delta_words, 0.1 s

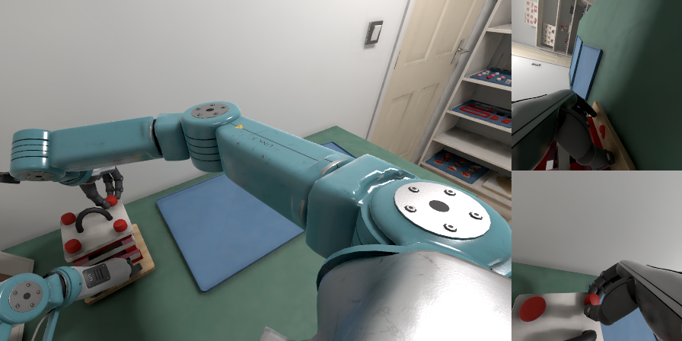R -352 412 432, -1 100 0, 8 0 100, 18, tips 14 29 124, 24 61 125, 7 63 125. L -313 535 298, -29 86 43, -81 2 -58, 47, tips 10 -5 123, 13 -89 125, 6 -43 73. Base. Head -59 37. Camera 558, 0 60 80, 100 0 0

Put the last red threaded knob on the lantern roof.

R down 1 cw 6 close 15t502511497i499498499m500494498 L down 9 near 3 tipnear 1 close 1t506500501i503502500m500500499 B500500500 E501500
